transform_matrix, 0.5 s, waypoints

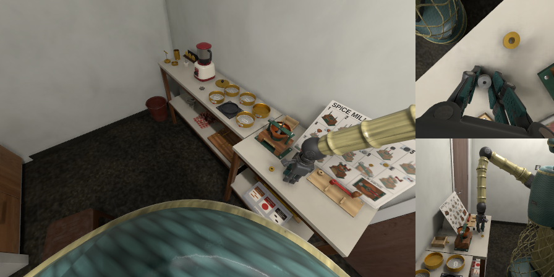R 611 -171 22, 0 1 -100, 99 12 0, 28. Camera 120 33 731, 58 28 -77, 44 -90 0
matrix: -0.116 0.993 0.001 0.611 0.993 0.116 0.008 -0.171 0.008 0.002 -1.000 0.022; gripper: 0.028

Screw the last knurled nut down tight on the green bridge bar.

matrix: -0.123 0.992 0.001 0.611 0.992 0.123 0.008 -0.172 0.008 0.002 -1.000 0.029; gripper: 0.000
